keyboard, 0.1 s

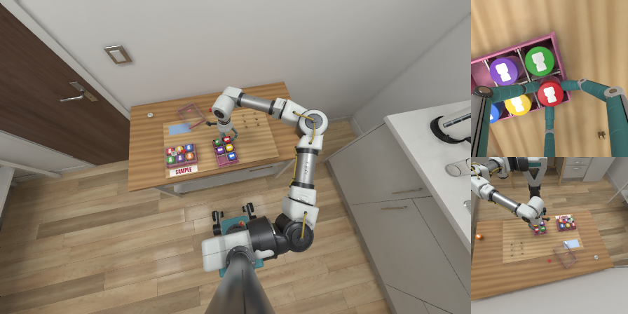R -54 839 432, 0 100 0, 52 0 86, 35, tips 0 -23 199, 22 13 199, -21 12 199. Base. Camera 895, 0 93 36, 100 0 0

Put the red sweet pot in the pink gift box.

> x14 thumb 0 -5 1 index 7 4 2 middle -7 4 3
